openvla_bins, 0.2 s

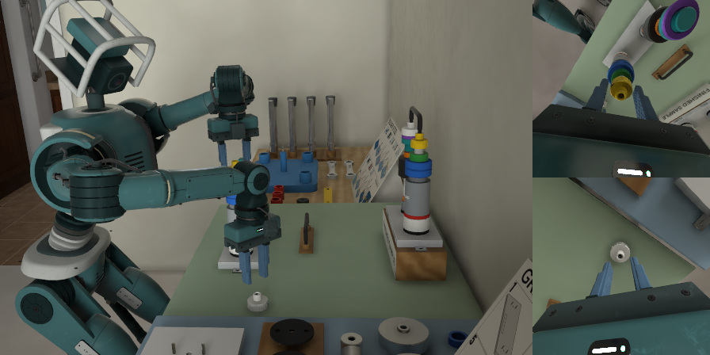R -23 199 1126, 4 95 30, -78 22 -59, 33. L -73 -24 1300, 5 96 29, 93 -15 33, 45. Base. Camera 596, -5 -95 -29

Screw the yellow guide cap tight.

128 128 128 128 128 128 75 128 129 128 125 64 108 103 128 128 128
